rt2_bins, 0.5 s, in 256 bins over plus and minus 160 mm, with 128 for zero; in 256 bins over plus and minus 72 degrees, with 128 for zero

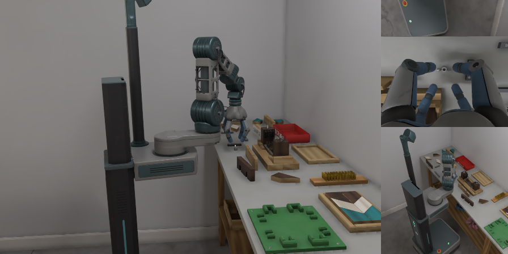R 406 147 924, 0 0 -100, 82 57 0, 59, tips 0 -40 158, 39 0 158, 0 38 158, -38 0 158. Base. Camera -193 -1597 1407, 21 95 -22, 98 -22 -3

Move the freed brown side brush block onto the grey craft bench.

0 160 107 204 128 128 103 121 128 126 128 129 128 128 128 129 128 127 128 128 128 128 128
